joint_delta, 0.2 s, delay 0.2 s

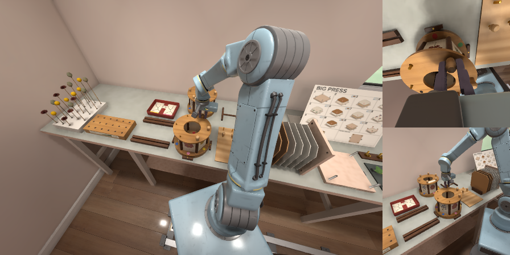R joints 28 22 27 114 -28 54 22, 492 -49 963, 1 0 -100, -50 -87 0, 17. Torso joints 472. Base. Head -18 49. Camera 14 161 1457, 63 -20 -75, -31 -95 0

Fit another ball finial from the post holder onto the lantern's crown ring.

R493515493510497473517483 B500500500
